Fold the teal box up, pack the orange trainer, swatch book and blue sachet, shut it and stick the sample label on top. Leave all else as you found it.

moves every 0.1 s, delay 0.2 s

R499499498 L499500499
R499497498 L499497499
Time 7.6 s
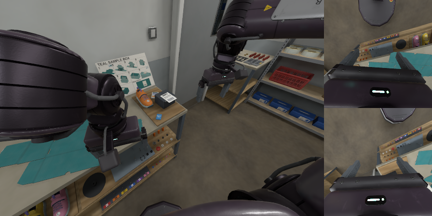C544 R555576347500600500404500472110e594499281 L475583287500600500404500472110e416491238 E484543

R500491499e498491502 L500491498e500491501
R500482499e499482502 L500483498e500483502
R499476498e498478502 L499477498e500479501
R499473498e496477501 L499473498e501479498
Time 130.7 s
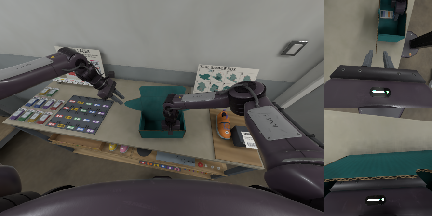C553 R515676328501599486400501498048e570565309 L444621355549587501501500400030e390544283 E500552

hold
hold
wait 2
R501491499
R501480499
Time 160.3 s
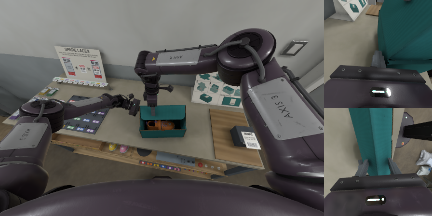C553 R490627342500599484502484401057e546532307 L482657360588546495494500400000e409575295 E500552

hold
hold
hold
hold
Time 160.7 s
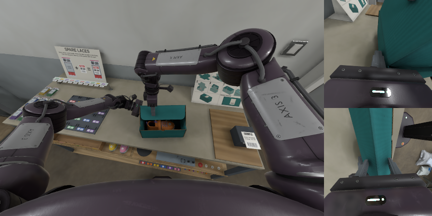C553 R490627342500599484502484401057e546532307 L484657360588547495495500400000e410575296 E500552

hold
L502498498
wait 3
R502506494510500500500
R503512489520499500500
R503515487525499500500
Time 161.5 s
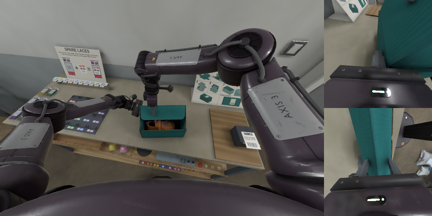C553 R490628341500599490502490401057e549532307 L485657359588546495495500400000e410575295 E500552

R502517487527499500500
R501518488527499501500e498500500 L501500499
R501518489524499501500e489502500
R501517490518500501500
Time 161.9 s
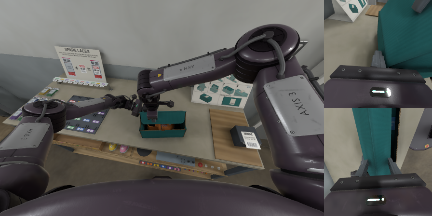C553 R490635336499596529503529405057e554531308 L484657360588547495495500400000e409575296 E500552

R501515491511500501500
R501514491500499500500
R501512491490499499500 L500499500
R501510493484500500500 L494497501
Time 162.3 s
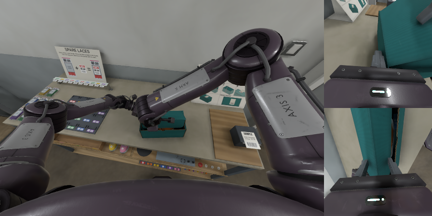C553 R490641332498589545503545411058e550533308 L484657360588547495495500400000e410575296 E500552

R501509494480500500500 L485496503
R501508495481500499500 L470493504500501500500
R501507496483500500500 L457490503500501500524
R501507497485500500500e498507501 L449485499
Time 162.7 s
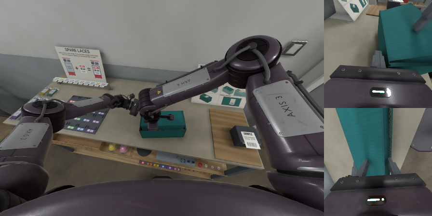C553 R490644330499598521503521402057e553537309 L477656361588547495494500400000e408574295 E500552

R501506498486500500500e495508501 L446480493
R501505498488499500500 L449471487
R501505498489499500500 L456464482
L467467483
